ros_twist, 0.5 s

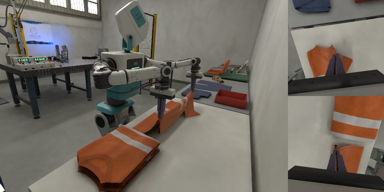R 479 -227 962, 2 1 -100, -100 4 -2, 4. L 503 404 962, 5 0 -100, 100 -4 5, 4. Base. Camera 772 -935 1349, -47 82 -34, 86 51 5

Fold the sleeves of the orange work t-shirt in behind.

right_twist: {linear: {x: -0.073, y: 0.003, z: 0.082}, angular: {x: 0.00, y: -0.05, z: 0.00}}
right_gripper: {position: 0.006}
left_twist: {linear: {x: -0.075, y: 0.003, z: 0.080}, angular: {x: 0.00, y: -0.09, z: 0.00}}
left_gripper: {position: 0.000}
cmd_vel: {linear: {x: 0.000, y: 0.000}, angular: {z: 0.000}}
